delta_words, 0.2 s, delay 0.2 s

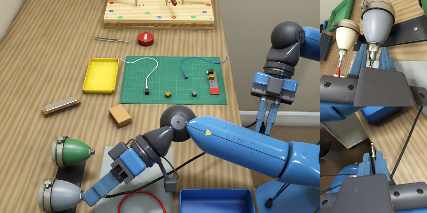R 237 626 568, -27 64 -71, -93 0 36, 11. L -132 637 398, -76 43 -48, 0 74 67, 27. Base. Camera 709, 0 70 72, 100 0 0

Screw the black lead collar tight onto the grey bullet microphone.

R right 0 tipaway 0 close 11 L down 1 away 1 tipaway 47 B500500500
